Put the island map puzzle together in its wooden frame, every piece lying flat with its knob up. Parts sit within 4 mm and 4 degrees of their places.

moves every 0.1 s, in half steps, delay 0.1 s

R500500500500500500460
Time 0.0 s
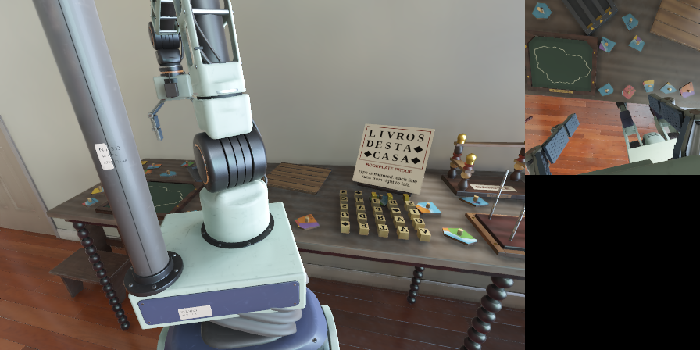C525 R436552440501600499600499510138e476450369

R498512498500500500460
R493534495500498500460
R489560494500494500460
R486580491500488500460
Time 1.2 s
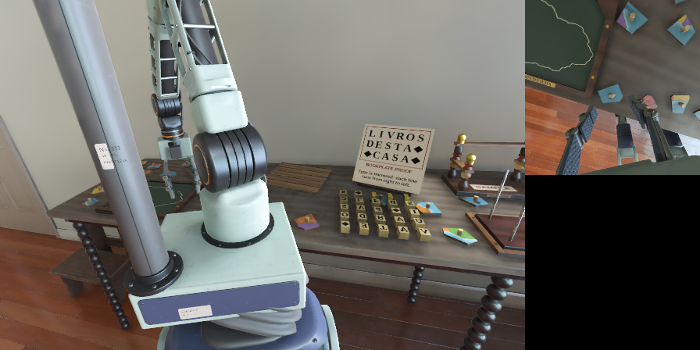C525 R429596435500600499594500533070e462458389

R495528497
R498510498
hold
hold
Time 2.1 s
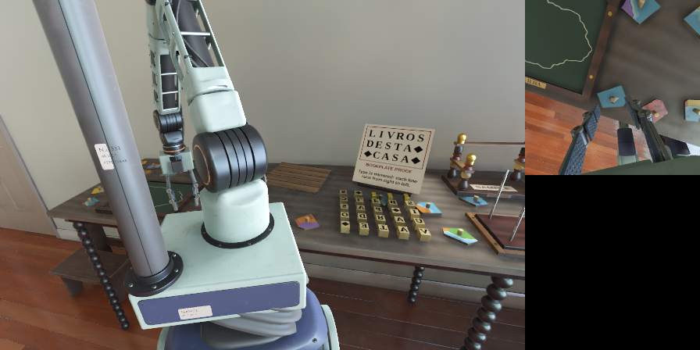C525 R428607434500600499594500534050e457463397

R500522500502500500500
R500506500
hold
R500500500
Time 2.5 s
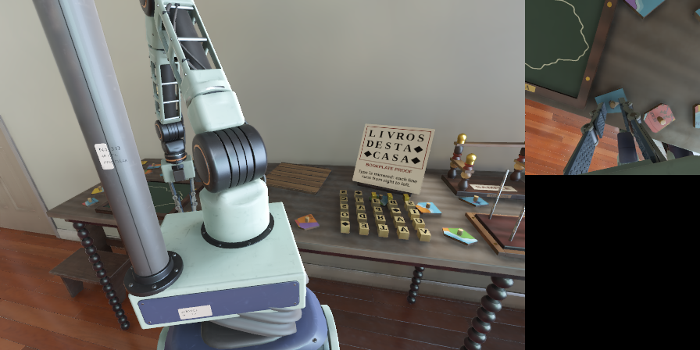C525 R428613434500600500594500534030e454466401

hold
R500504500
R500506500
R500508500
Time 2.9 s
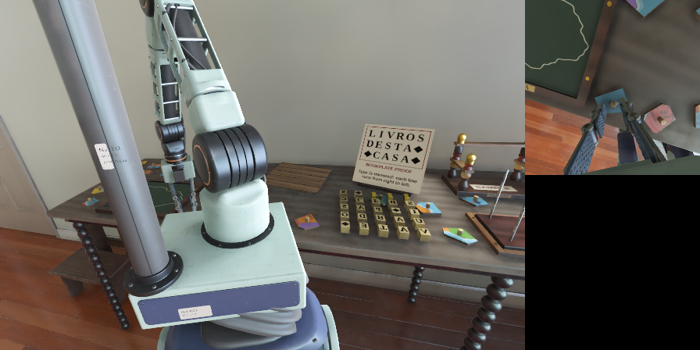C525 R428613434500600500594500534030e454466401

R500508500
R500508500
R500508500
R500508500
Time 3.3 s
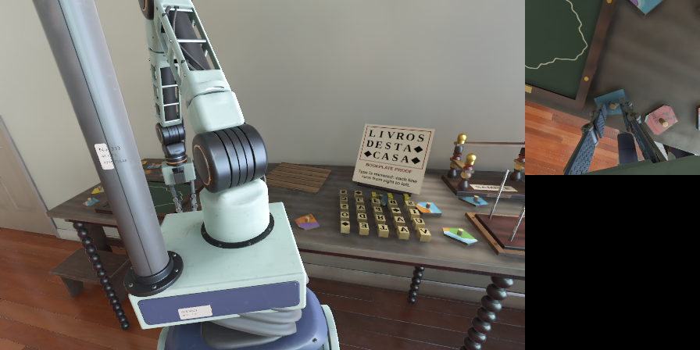C525 R428615434500600500594500534030e453467402

R500508500
R500500500
hold
hold
hold
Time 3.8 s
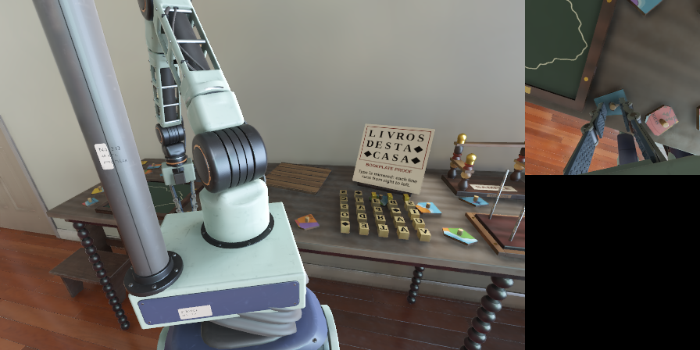C525 R428615434500600500594500534030e452468402

hold
hold
R500496498
R500494498500498500477
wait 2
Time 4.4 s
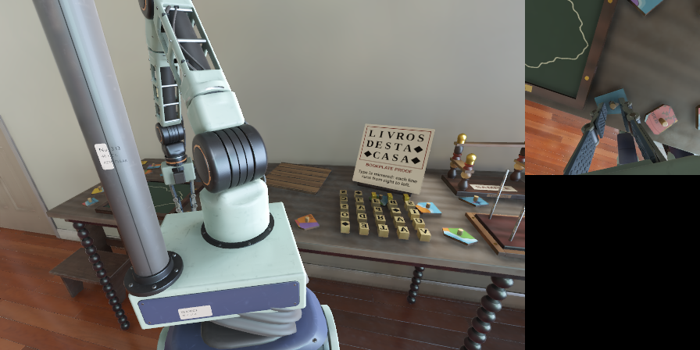C525 R428615434500600500594500535024e453467402

hold
hold
hold
R500494500
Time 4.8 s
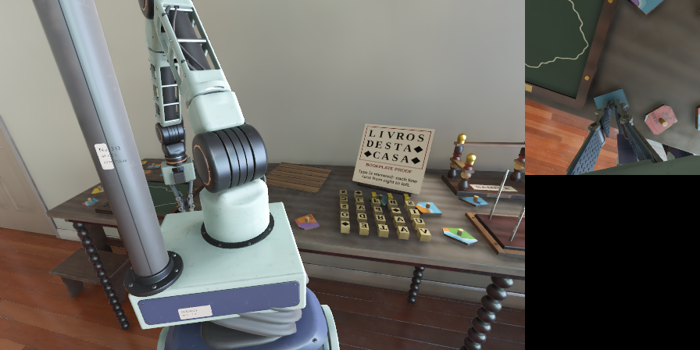C525 R428615434500600500594500535010e453467402

R498472500
R495448505
R480440521498498500500
R460448540498492500500
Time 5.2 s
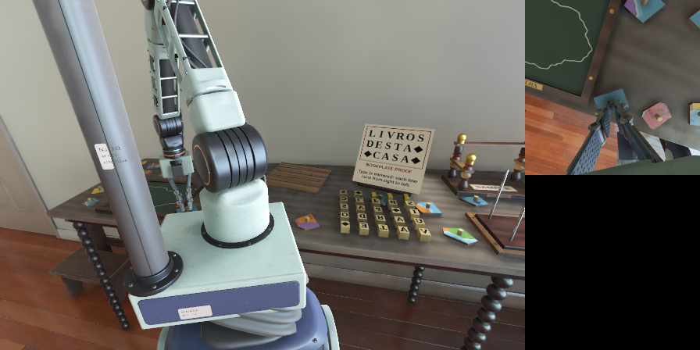C525 R427607435500600500594500535010e455464398

R430470554500480498500
R404486558500468500500
R390498549500460500500
R384500538502456502500
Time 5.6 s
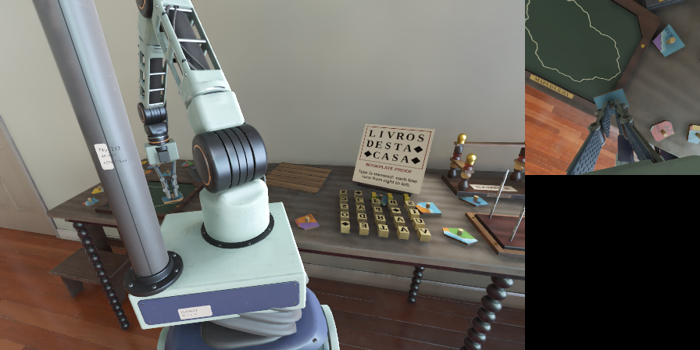C525 R407601448501600499584500555010e450470403

R378500531502454502500
R375500530502452502500
R375502528500452502500
R377500527501454504500
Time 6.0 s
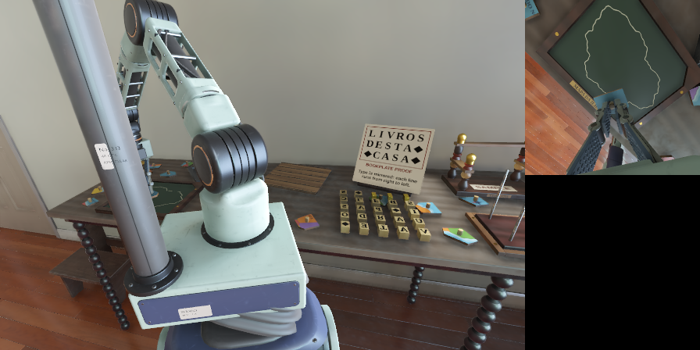C525 R381601454502600499559500581010e437483410

R379500525501456504500
R382500522503460503500
R396506521502472502500
R414510517502484502500
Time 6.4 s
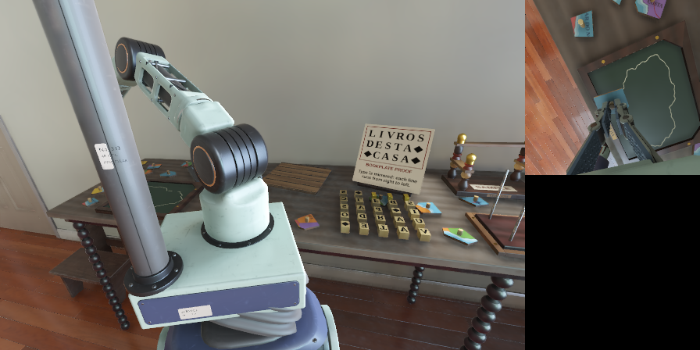C525 R358601458501600499536500593010e427497414

R443522513
R469528507
R487522505
R497512503500500502500
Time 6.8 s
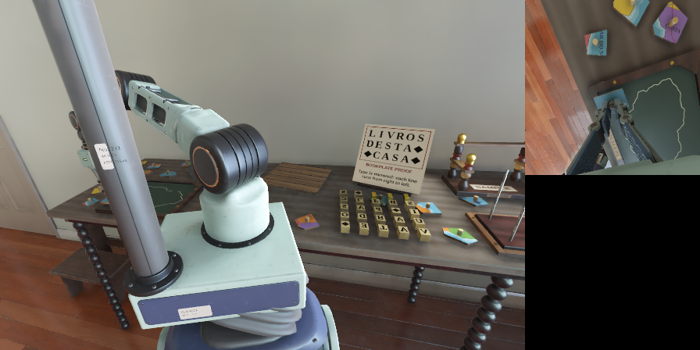C525 R347607461501600500531500595010e418514414

R500504500
R500502500
hold
hold
hold
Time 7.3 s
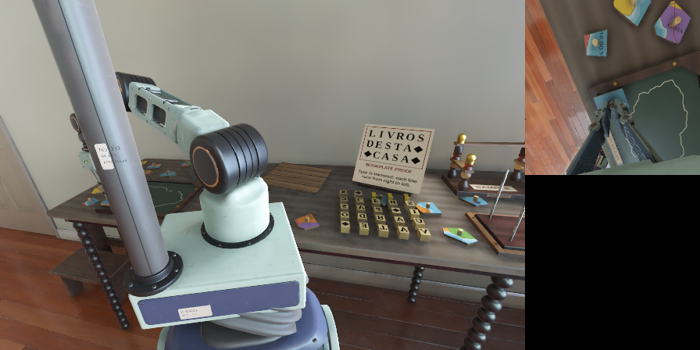C525 R347608461500600500531500595010e418514414

R500502502
R501504506
R502506508
R501506506
R500506502
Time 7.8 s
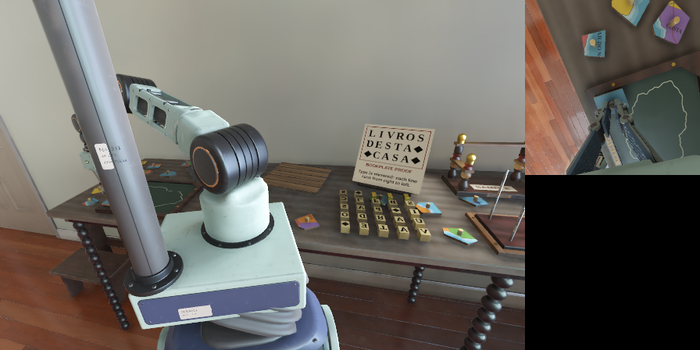C525 R347609462500600500531500595010e418515415

R500508500
R500510498
R498512498
R498510498
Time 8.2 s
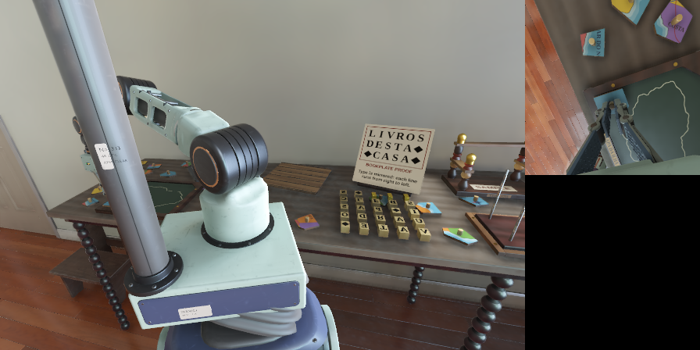C525 R347610462500600500531500595010e417516415

R498508500
hold
R500502498
hold
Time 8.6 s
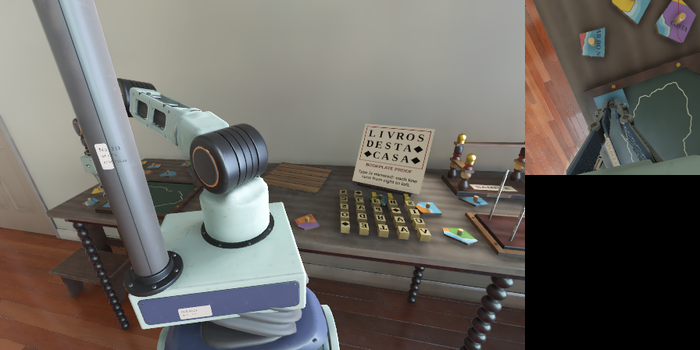C525 R347612462500600500531500595010e417518415

hold
R500502500500500500519
hold
hold
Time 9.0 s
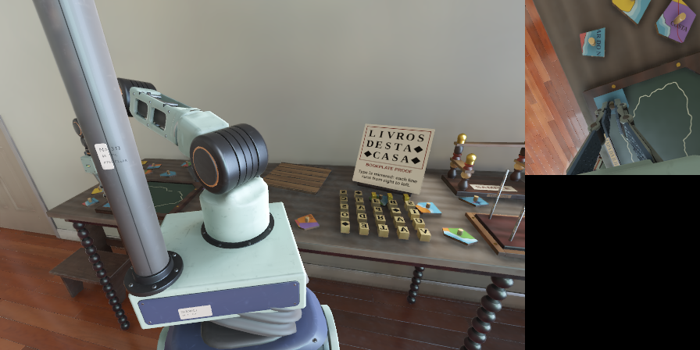C525 R347612462500600500531500595014e417517415

hold
hold
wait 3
R500478500
R502458500500500500540
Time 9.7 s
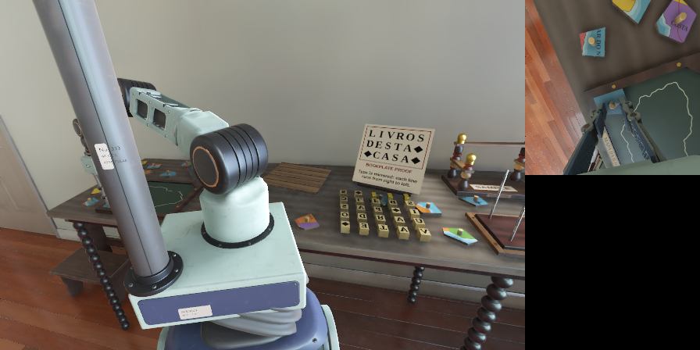C525 R347612462500600500531500595030e417518415

R515450503500498500500
R533462509
R564476519500492500500
R590486525500486500500
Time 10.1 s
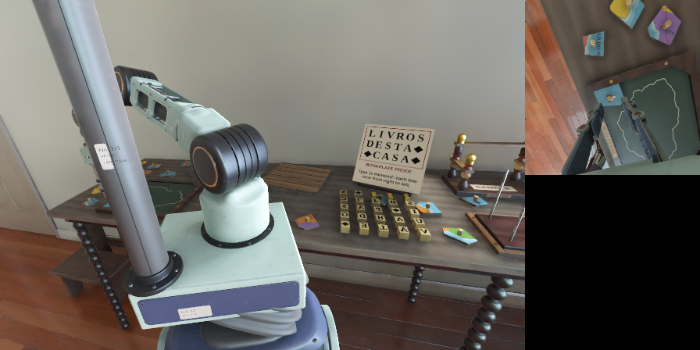C525 R350603462500600500530500595047e420510415

R609492531500476500500
R613498530500470500500
R613500530500468498500
R614500532500468498500
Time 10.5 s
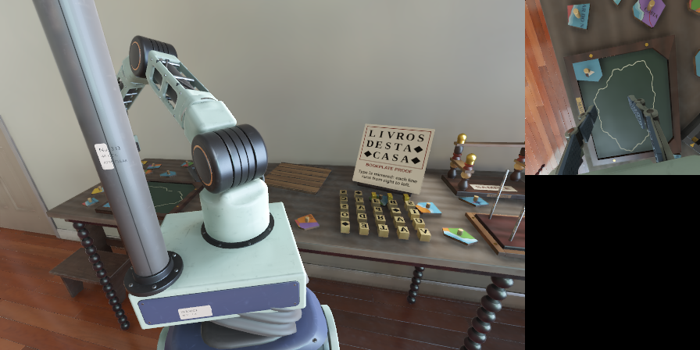C525 R376601469500600500511500599070e440492420

R614500532500468498500
R618500531500466500500
R616500532500466500500
R611500531500468498500
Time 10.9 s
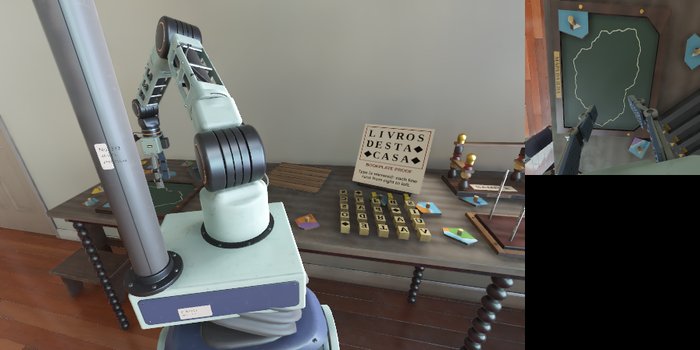C525 R398601475500600500489500599070e452486423

R616500532500468498500
R609500531500470500500
R601500529500478498500
R583502523500486498500
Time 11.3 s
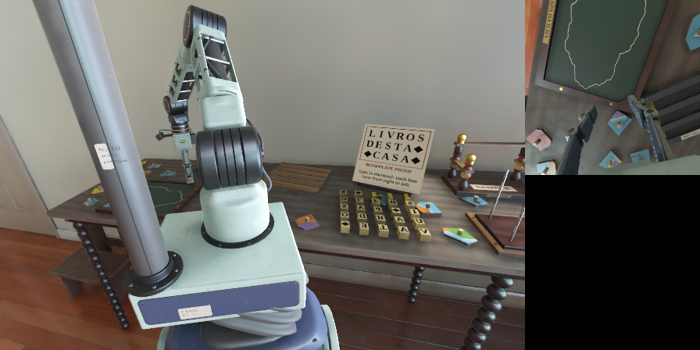C525 R422601482500600500466500594070e468482425

R566500518500492498500
R548500514
R524500507
R509500502
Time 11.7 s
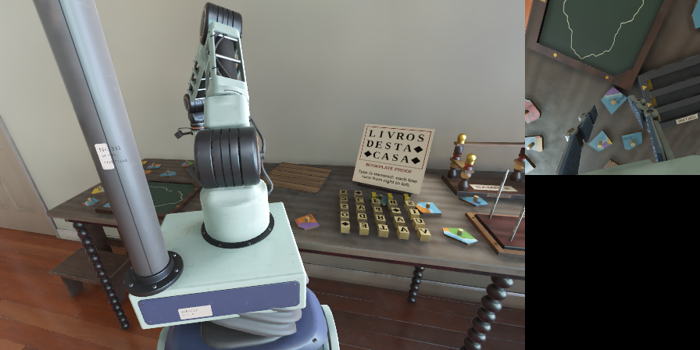C525 R437601486500600499459500591070e476482425

hold
hold
hold
R498520502500500500460
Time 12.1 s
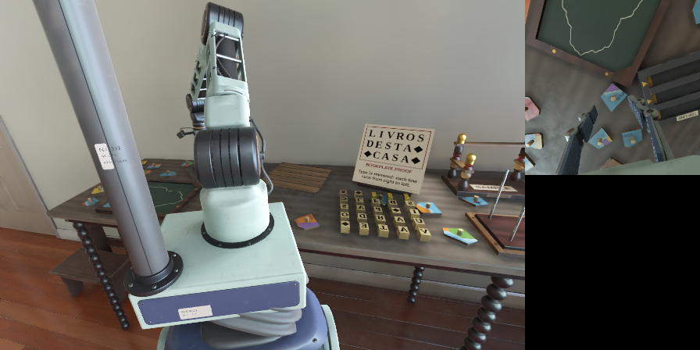C525 R438601486500600499459501591070e476482425

R499540504
R498548502
R500544500
R500536500502500500500
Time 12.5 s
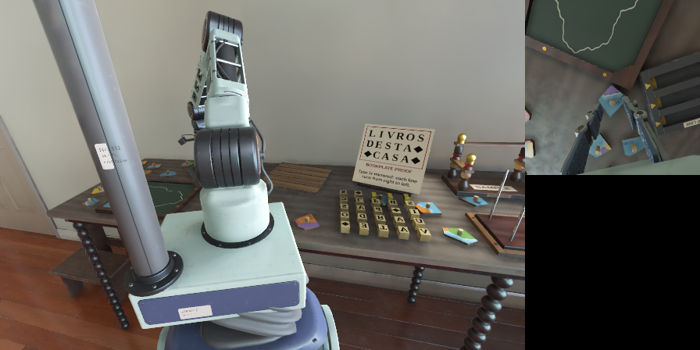C525 R438609487501600499459501591039e475485428

R500526500
R500516500
R500508500500500500477
hold
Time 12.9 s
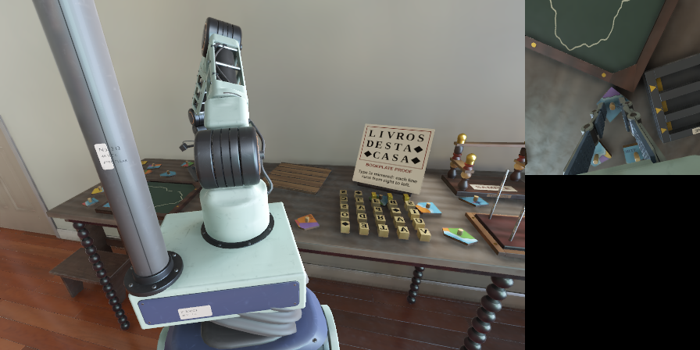C525 R438615487501600500459500591029e474488430

hold
hold
hold
hold
